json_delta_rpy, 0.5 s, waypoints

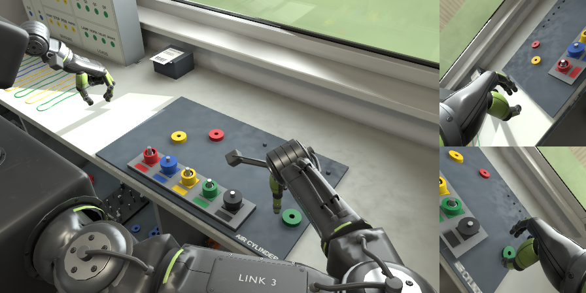R 450 -244 87, -2 -1 -100, 93 38 -2, 59, tips 15 10 124, 24 84 125, 6 84 125, -10 40 66, -22 40 59. L 408 320 159, -1 0 -100, -94 34 1, 31, tips 15 -24 124, 24 -70 125, 6 -70 125, -10 -40 66, -21 -39 60. Base. Camera -62 -485 709, 59 48 -65, 61 -79 -2

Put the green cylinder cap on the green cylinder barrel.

{"right": {"position": {"x": 14.1, "y": -29.2, "z": -26.1}, "rotation": {"roll": 1.0, "pitch": -0.6, "yaw": 35.4}, "grip": 0.62, "thumb": {"thumb_x": -0.5, "thumb_y": 0.0, "thumb_z": -0.1}, "index": {"index_x": -0.1, "index_y": 0.8, "index_z": -0.1}, "middle": {"middle_x": 0.0, "middle_y": -0.2, "middle_z": 0.0}, "ring": {"ring_x": -0.1, "ring_y": 0.6, "ring_z": -1.2}, "little": {"little_x": 1.0, "little_y": -1.0, "little_z": 1.0}}, "left": {"position": {"x": 0.2, "y": 0.5, "z": -0.3}, "rotation": {"roll": 0.1, "pitch": 0.0, "yaw": -0.6}, "thumb": {"thumb_x": 0.0, "thumb_y": 0.4, "thumb_z": 0.0}, "middle": {"middle_x": 0.0, "middle_y": 0.1, "middle_z": 0.0}, "ring": {"ring_x": 0.0, "ring_y": -0.1, "ring_z": 0.1}, "little": {"little_x": -0.2, "little_y": -1.0, "little_z": -1.3}}, "base": {"forward": 0.1, "left": -0.1, "turn_left": 0.0}}
